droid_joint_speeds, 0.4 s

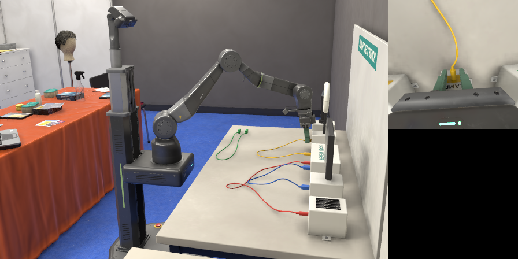R joints -16 53 54 -2 65 18, 731 115 853, 14 0 -99, 3 100 1, 30. Torso joints 350. Base. Camera 690 -1828 1472, -25 93 -28, 97 25 -3

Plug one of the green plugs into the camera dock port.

[-0.11, -0.26, 0.26, 0.05, 0.02, -0.31, 0.80, 0.000, 0.000, 0.000, 0.000]
